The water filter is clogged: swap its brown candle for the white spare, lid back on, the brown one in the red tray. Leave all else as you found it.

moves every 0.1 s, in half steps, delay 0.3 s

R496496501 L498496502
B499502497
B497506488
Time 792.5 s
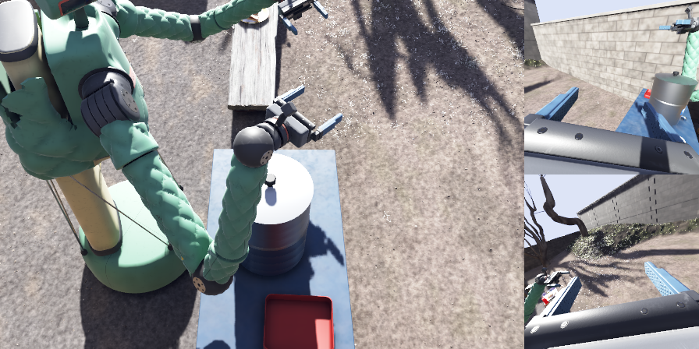C552 R536711466572507569569504428110e464826413 L542760608550507414414519452110e427834702

B495512476
B492518464
B490524454
B488529443
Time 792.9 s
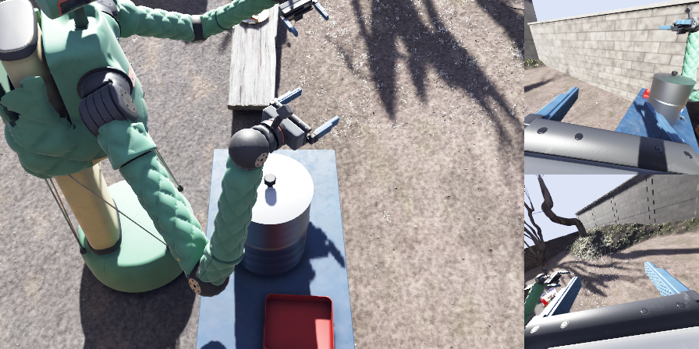C552 R531711462575507566566505425110e457826411 L543761603546507412412519456110e431834702

R497496504 B486532436
B485536431
L501502504 B484539425
B485539425
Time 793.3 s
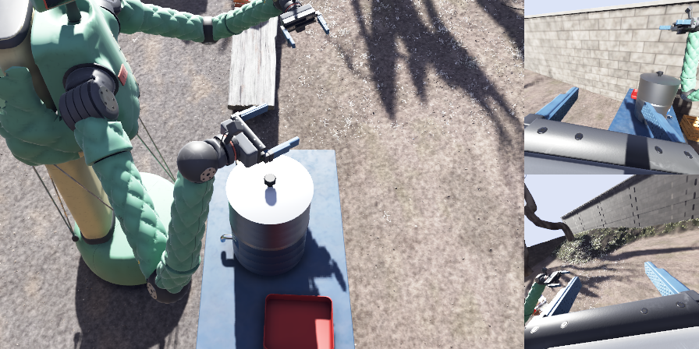C552 R504711444585507553553505415110e424826406 L539760582531507405406519470110e446834698

B485539424
B485537427
B485536429
B486532436
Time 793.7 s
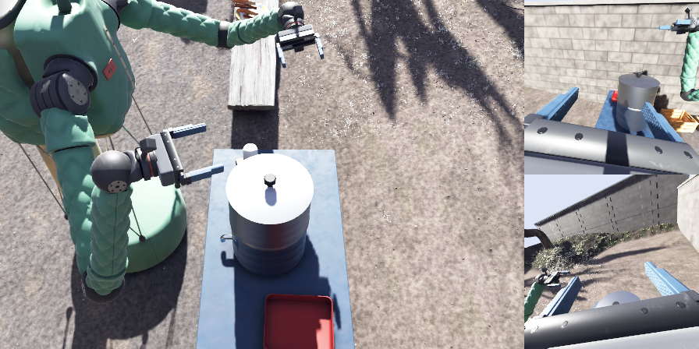C552 R466711430594507532532504405110e377826410 L531761556509507401402519492110e465834689

B488528443
B490523453
B492518464
B494513476
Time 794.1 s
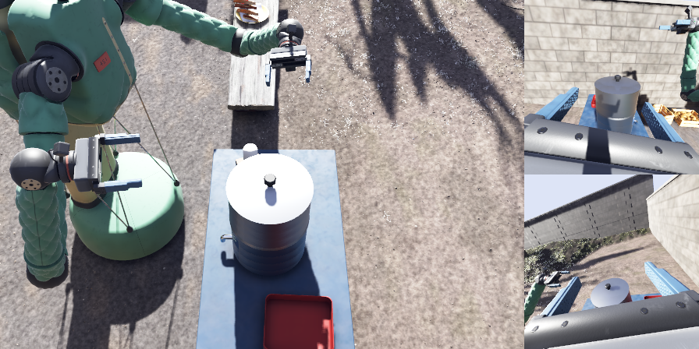C552 R428711422599507513513505401110e339827421 L517760533489507401403519512110e480834677

B498506489
hold
hold
hold
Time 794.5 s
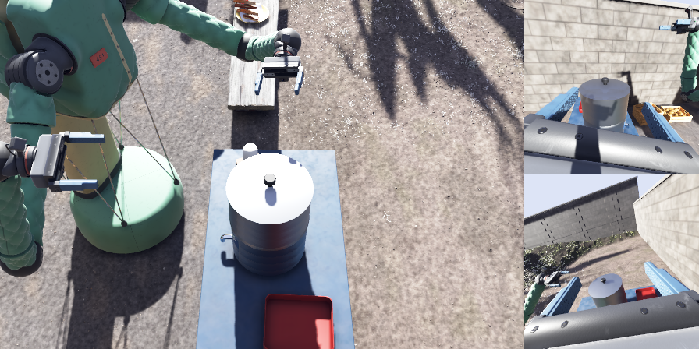C552 R414711422600507505505504400110e324827428 L511760526482507402404519519110e485834672

hold
hold
hold
hold
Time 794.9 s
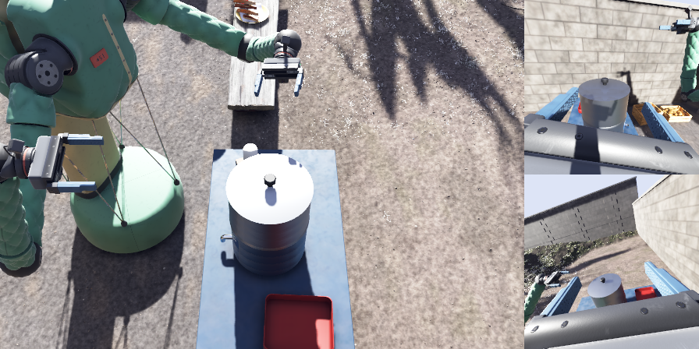C552 R414711421600507505505505400110e324826428 L511760525482507402404519519110e485834672

hold
hold
R501506504505502507500 L497496491504500499494
R505516507512504514496 L495494479510498500487
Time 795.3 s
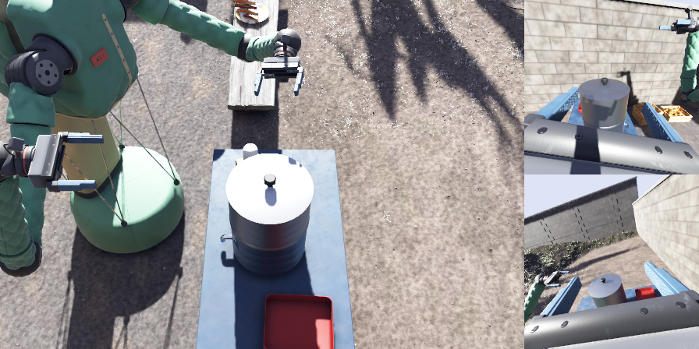C552 R414711422600507505505505400110e324826428 L511760525482507402404519519110e485834672

R509528505517508519500 L494490463518496499500
R511536506520512525494 L494488448525496498486
R511538508522512528500 L493488442527496498500
R511538508524514528500 L491488440527494498494
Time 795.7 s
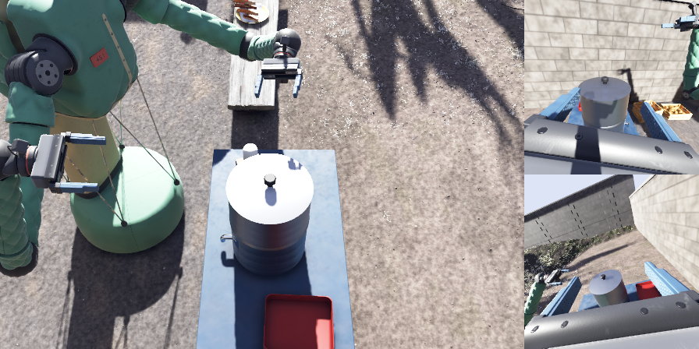C552 R415715422599516503501513401106e321824426 L510760520483515403404518520097e489828669

R511538506522516526500 L493488440527494498500
R509538507520518525497 L493488440527494498494
R509540507520520525500 L495488443529492498500
R509536505521522523500 L495488443527492496497
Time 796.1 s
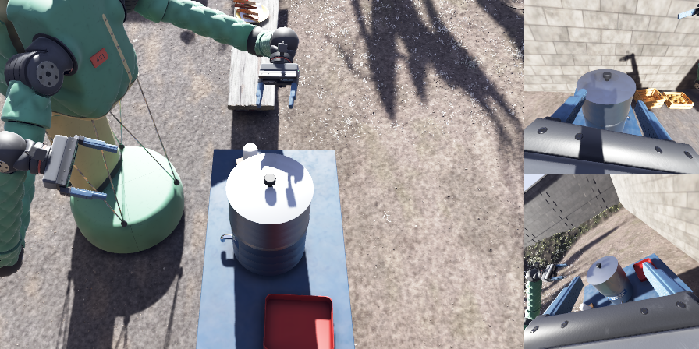C552 R418725423593536497486529405104e313817423 L509758506487534407403515520084e498813657

R511536506518522525500 L493486440527492496500
R509538507518524525500e480456485 L491488440527492498500
R509538507517526523500 L493488442527490498500
R509536505515526521500 L494490444527490498500
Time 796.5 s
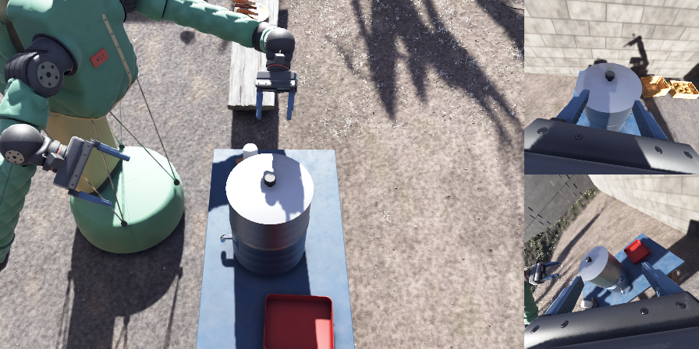C552 R421734423584554489465538414101e307808420 L508756493492553416402513517075e504797643

R507534507515526521500 L495492443525490498500e497440415
R507536507513530520500 L493494440525488498500e491444414
R507536505511530520500 L494504444522484501500e487454417
R509536507511530520500 L496512449517482507500
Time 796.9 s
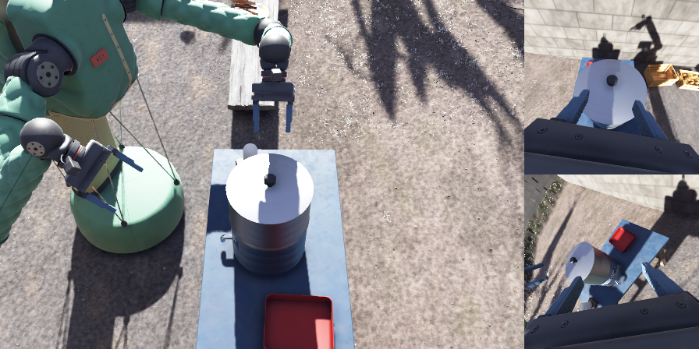C552 R423743424570569482442540429101e303798417 L507755479499569428401511512075e505782626

R511534508509532518500e478410484 L498520463511480510500
R507530507508530515500e474402488 L499518482502482510500
R501522506504522513500e493438493 L499512494498486510500
R501512504503516509500e513486494 L498506500499492506500
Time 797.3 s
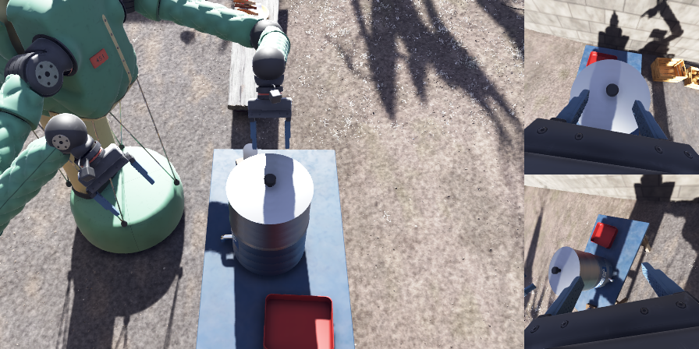C552 R426752425554580473422535448101e298781413 L507758467504578438400505501075e503775613

R502506502e517508497 L498502500500496502500
Re512516498
hold
hold
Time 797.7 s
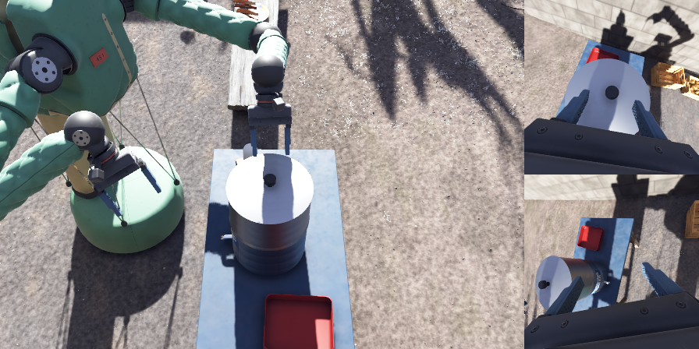C552 R426756425544584468413530460101e297772412 L507761466504578438400500494075e502776612

hold
L499496504
R497496506 L499494504
R497494508 L499494506
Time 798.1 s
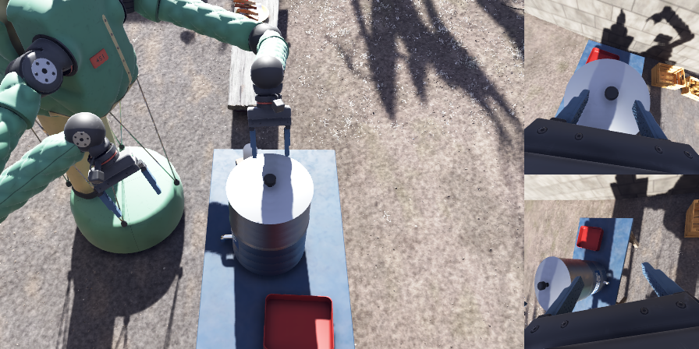C552 R426756425544584468414530460101e298772412 L507760466504578438400500493075e502776611

L499494506
hold
hold
L497496504
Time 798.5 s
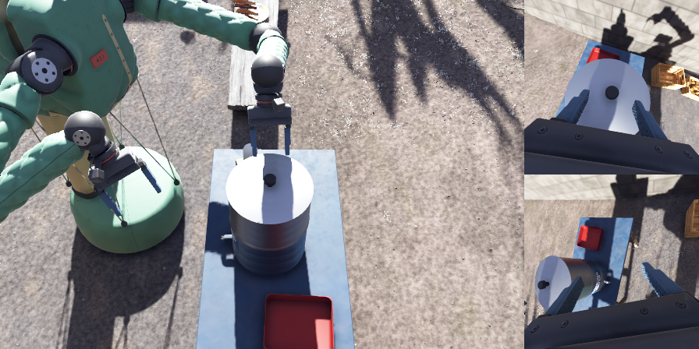C552 R426756426544584468414530460101e298772412 L507760466504578438400500493075e502776612

L498498502500500500490
L497512495
L496528489500500500481
L495550477
L497562469500500502500
L496564471
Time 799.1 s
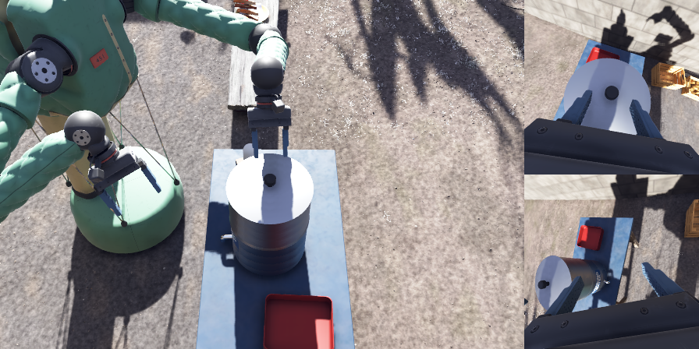C552 R426756426544584468414530460101e298772412 L507763465504579438400500493056e502778611

L497550477
L498532486
R497494504 L497520491
L498508498
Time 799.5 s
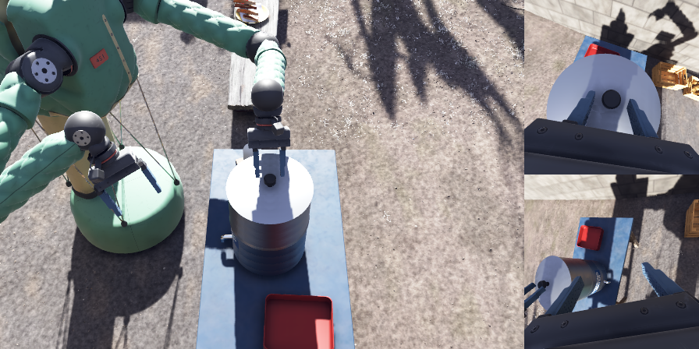C552 R426756425544584469414530460101e298772412 L506777458504579438400499493056e499784608

hold
hold
L497496504500500500465
hold
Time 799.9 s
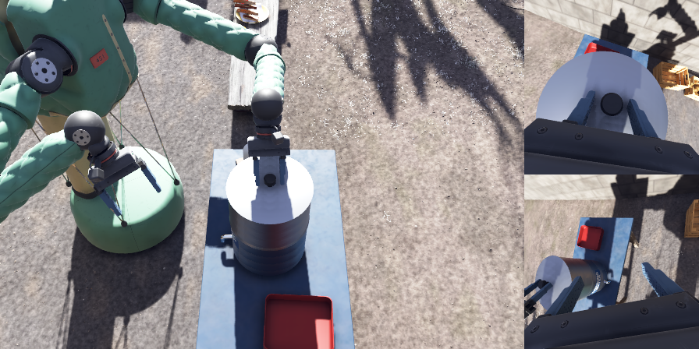C552 R426756425544584468414530460101e298772412 L506780456504579438400499493056e499785607

L500496502
hold
hold
hold
hold
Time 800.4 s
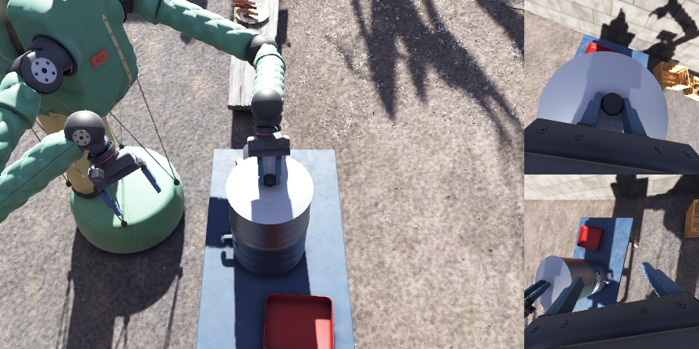C552 R426756425544584468414530460101e298772412 L506780456504579438400499493033e499785607

hold
hold
hold
L498496502
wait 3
R515500510504506501500 L497482504
R536504518510512502500e580544490 L499466504
R557508525514516502500e615552491 L509448505
R566510529517520505500e626548495 L519436511500498500500
R574512534517522505500e624532499 L544444519498496500500
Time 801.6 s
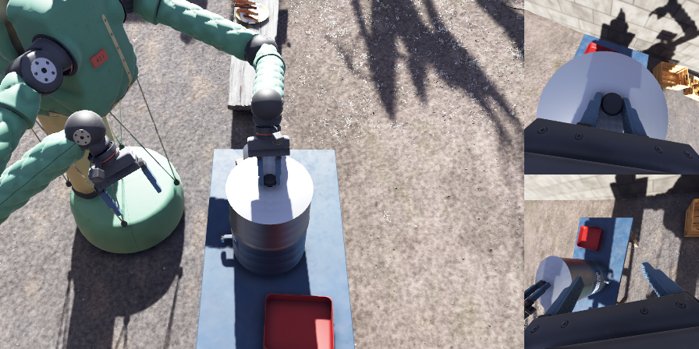C552 R429756427543585469412531463101e307777411 L506778456504579438400500493033e499783607

R577510538517524505500e606502498 L570464529498494500500
R577512538519526507500e591478498 L588486536500492500500
R581512537519528507500e585466499 L595492537500490498500
R582514535519528507500e579458500 L597500537498490498500
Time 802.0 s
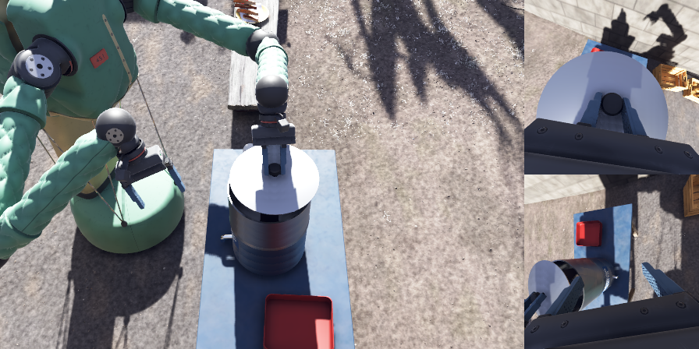C552 R444759432536590474407531481101e332782410 L513768459505579438400499492033e501777608

R580514535517528507500e578458504 L595502537498490500500
R580512535517528507500e576452506 L596500535500490500500
R581512537517528507500e579448510 L598496535500490500500
R579512537515528508500e581448515 L593500537500492500500
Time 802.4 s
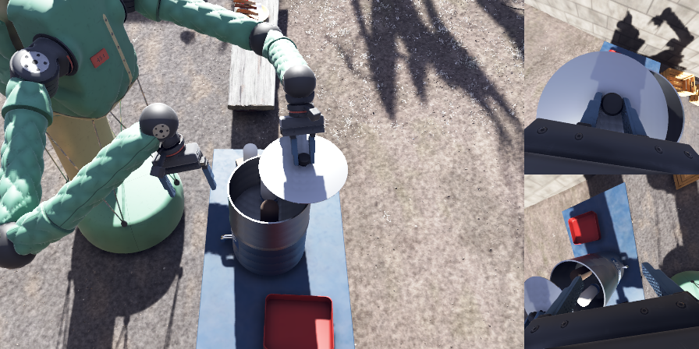C552 R462763440525595481404526506101e349772410 L535768466509578439401500485033e503775613

R583512537515528510500e580440517 L595498539500492498500e497492491
R581512537515528510500e580436520 L595498537498490498500e498488484
R580512535513530510500e581444527 L594500535498490500500e495492483
R580510535513530510500e586452532 L594496535500490500500e495472477
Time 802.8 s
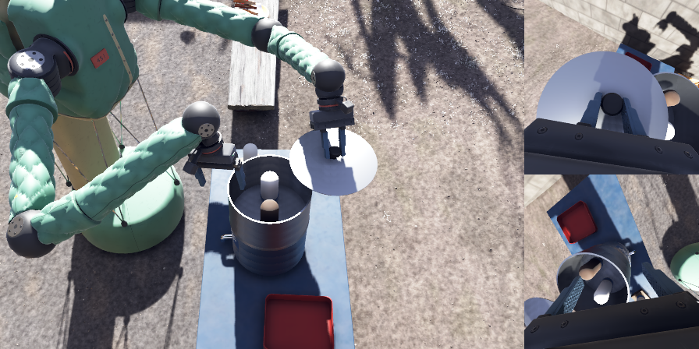C552 R480767448514598488406517529101e366758413 L556768474513579440402499478033e504772616

R576510534511528510500e588466536 L588500534500492500500e494470473
R562506528509522507500e576484534 L570496529500492498500e492474470
R541506521505514505500 L547500521
R520500513504508503500 L524494512
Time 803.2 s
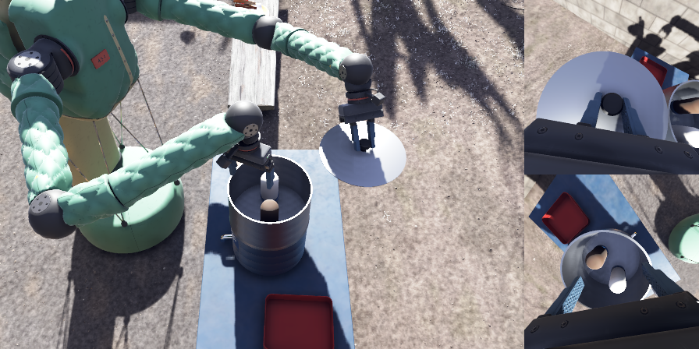C552 R498770455504600496414505551101e382746419 L578769481517579441404499472033e504768615

L507494505498498500500
L499494504
hold
R502496502498500500496 L497496504500500500500
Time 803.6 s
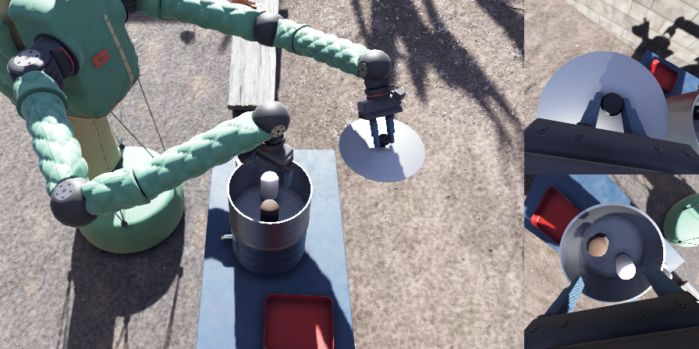C552 R506772458499600500420499559101e388746422 L587770484519579441405500469033e504766614

R501506494498504500500
R498518484500512500490 L497496504
R497536467500520500500
R497556455500528500490
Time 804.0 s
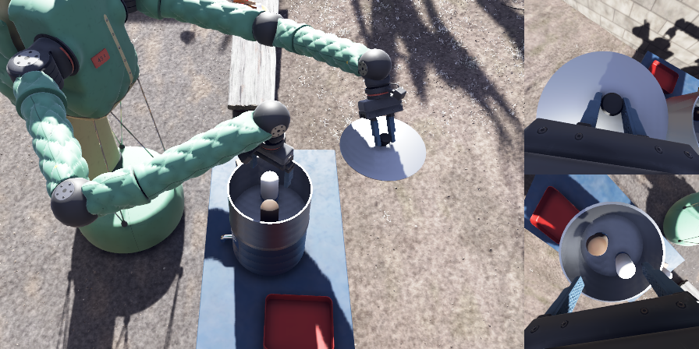C552 R507772458500600499420500560097e389746422 L587770485519578441405500468033e504766614

R499574457500532498500
R499586467498532498492
R498584484498528500500
R498570498500520500500
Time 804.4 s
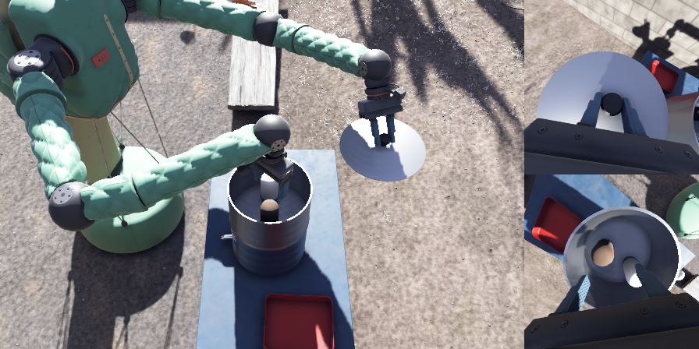C552 R507782450500600500431500573078e385752420 L587770485519578441405500468033e504766614

R497552504500514500500
R497532504500508500500
R500514502500504500500
R500504502500502500497
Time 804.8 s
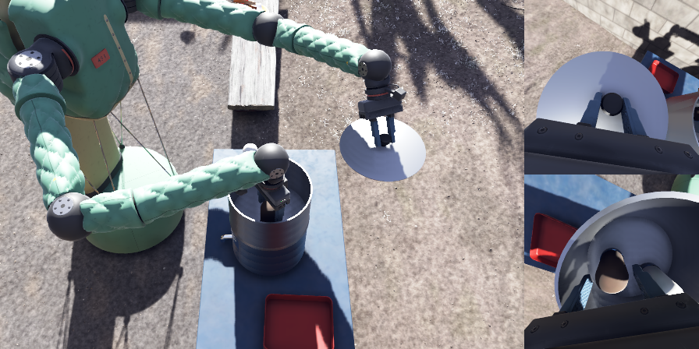C552 R506800446500600500446500584070e383759419 L588770485519579441405500468033e504766615

hold
R497496504498500500469
hold
hold
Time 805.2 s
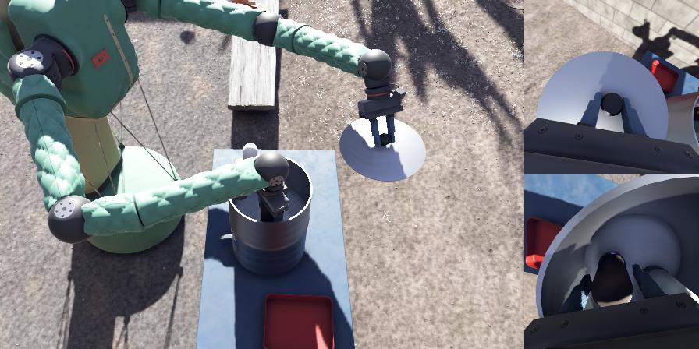C552 R507804446500600500449500586070e383760419 L587770485519578441405500468033e504766614

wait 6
R498496500
hold
hold
hold
R498496500500454500500e513502506
R498496500500406500500
R498496500500388500500
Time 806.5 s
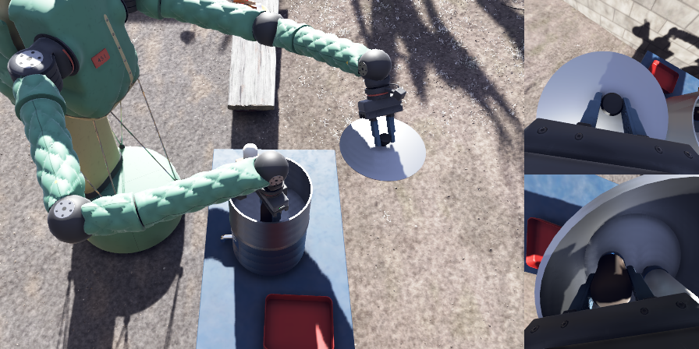C552 R506804446500600499449500586052e383760419 L587770485519578441405500468033e504766614

R500496500500390500500
R500496500500388500500e513500506
R500496500500390500500
R500496498500388500500
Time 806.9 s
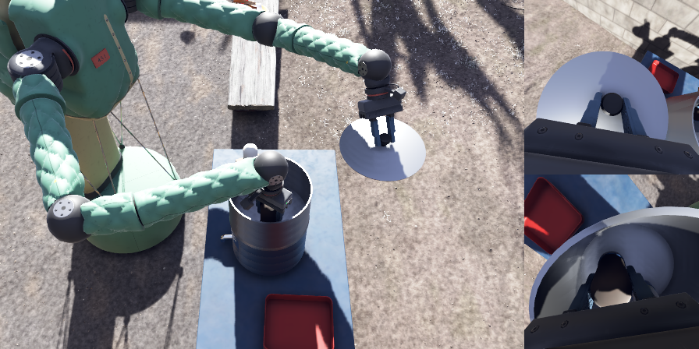C552 R506804446500600499407500537052e382760419 L587770485519578441405500468033e504766614

R500496498500388500500
R500496498500388500500
R502496498500386500500
R502496500500388500500e515498506
